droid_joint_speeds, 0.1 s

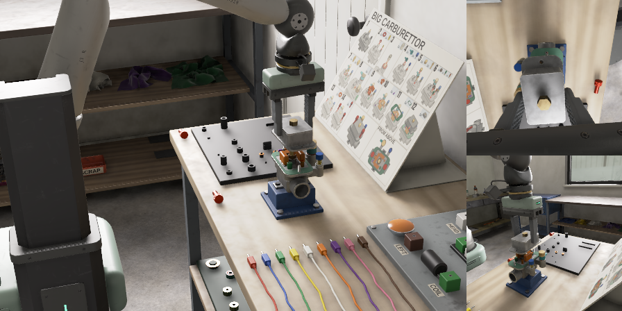R joints 88 16 -2 100 2 64 86, 44 -482 1021, 1 -1 -100, -6 100 -1, 53. Torso joints 462. Camera -1285 -23 1649, 87 -22 -44, -26 -96 -3

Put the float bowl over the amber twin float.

[-0.01, 0.02, -0.03, 0.07, 0.00, -0.07, 0.12, 0.55, 0.000]
